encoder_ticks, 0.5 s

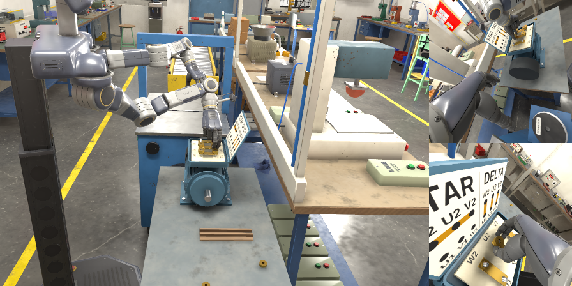R joints -43 63 44 48 -75 -111 101, 551 -93 993, 0 1 -100, -18 -98 -1, 22, tips 14 28 124, 23 66 126, 5 65 125, -10 41 57, -22 42 51. L joints -3 95 95 51 -63 -106 -113, 594 300 1092, 0 0 -100, -34 94 0, 96, tips 15 12 123, 21 -106 124, 4 -106 125, -13 -107 122, -28 -104 102. Torso joints 660. Base. Camera 10 -1350 1631, 36 83 -42, 93 -37 5
1564,2768,2545,2599,1190,784,3198,22,14,28,124,23,66,126,5,65,125,-10,41,57,-22,42,51,2014,3128,3126,2630,1329,846,759,96,15,12,123,21,-106,124,4,-106,125,-13,-107,122,-28,-104,102,660,0,0,2048

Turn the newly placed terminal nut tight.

1464,2529,2510,3034,1470,1050,2419,30,14,24,124,23,70,126,6,68,125,-10,40,60,-22,41,53,2014,3127,3126,2628,1329,847,760,96,15,12,123,21,-106,124,4,-106,125,-13,-107,122,-28,-104,102,660,0,0,2048
